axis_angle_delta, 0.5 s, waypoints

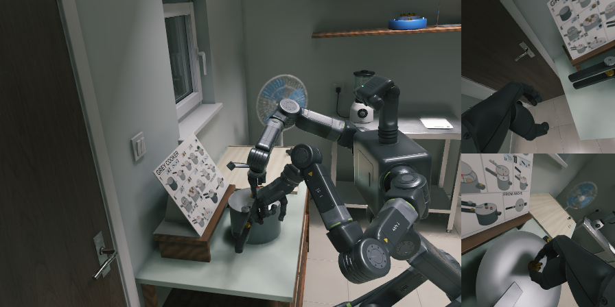R 489 -122 182, 0 0 -100, 4 -100 0, 9, tips 15 30 124, 16 63 125, 7 45 63, -10 43 56, -22 42 51. L 459 262 304, 0 0 -100, -100 -3 0, 44, tips 15 -17 124, 24 -76 125, 6 -77 126, -10 -41 66, -21 -39 60. Base. Camera 545 1216 911, 2 -93 -38, -100 1 -7

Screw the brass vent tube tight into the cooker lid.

right position: 0.0 0.0 0.0; rotation: 0.02 0.01 1.00 14.6; gripper: 1.4; thumb: 0.0 -0.4 0.0; index: -0.1 0.4 0.0; middle: 0.0 0.0 0.1; ring: 0.0 0.0 0.0; little: 0.0 0.0 0.0
left position: 0.0 -0.1 0.0; rotation: 0.03 -0.60 -0.80 0.7; gripper: 4.4; thumb: 0.0 0.0 0.0; index: 0.0 0.0 0.0; middle: 0.0 0.1 0.0; ring: 0.0 0.0 0.0; little: 0.0 0.0 0.0
base: 0.0 0.0 0.0
